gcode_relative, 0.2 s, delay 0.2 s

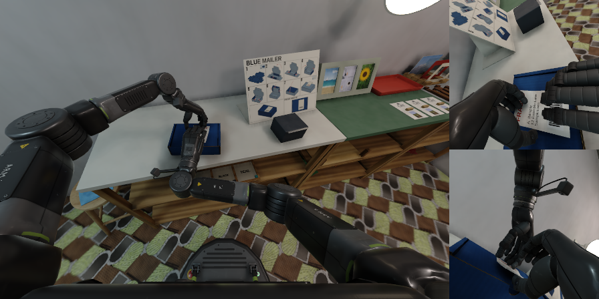R 525 121 910, 84 -10 -53, 52 -6 85, 32, tips 16 20 123, 22 67 125, 4 67 125, -12 67 122, -28 70 109. L 589 128 899, -16 8 -98, -49 86 15, 48, tips 15 -15 124, 21 -79 125, 4 -76 124, -12 -80 121, -27 -82 109. Base. Head 0 48. Camera 97 1 1358, 63 0 -78, 0 -100 0

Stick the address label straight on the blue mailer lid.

T1 G91 G1 X-0.5 Y-0.2 Z0.3 A0.0 B0.0 C0.0 S29.9
T1 M100 (thumb) 0.5 3.7 -0.3
T2 G91 G1 X-0.4 Y-0.1 Z0.3 A0.0 B0.0 C0.0 S55.2
T2 M100 (middle) -0.1 -0.4 1.0
